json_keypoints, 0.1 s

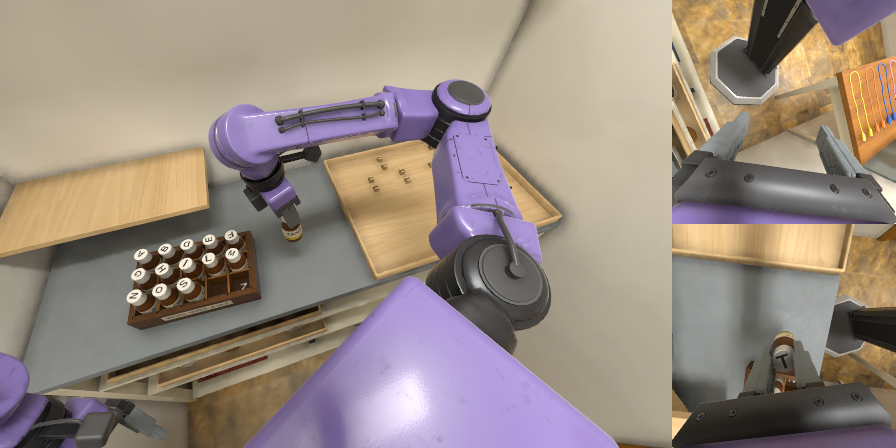R 410 -211 196, -4 -17 -98, -99 14 1, 28. L 239 200 165, -50 1 -86, -54 77 32, 94. Base. Head -44 55. Camera 102 -50 642, 41 -40 -82, -69 -72 0
{"right": {"points": [414.1, -190.3, 313.7, 433.3, -214.7, 195.3, 385.9, -207.9, 195.9]}, "left": {"points": [299.7, 199.0, 269.0, 208.4, 244.0, 183.7, 270.4, 155.7, 146.9]}, "base": [0.0, 0.0, 0.000], "head": [-0.768, 0.963]}

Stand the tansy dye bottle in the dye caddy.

{"right": {"points": [432.9, -127.3, 314.8, 436.8, -149.7, 196.4, 416.1, -144.0, 196.6]}, "left": {"points": [299.5, 199.2, 269.1, 208.2, 244.0, 183.7, 270.2, 155.7, 147.0]}, "base": [0.0, 0.1, 0.000]}
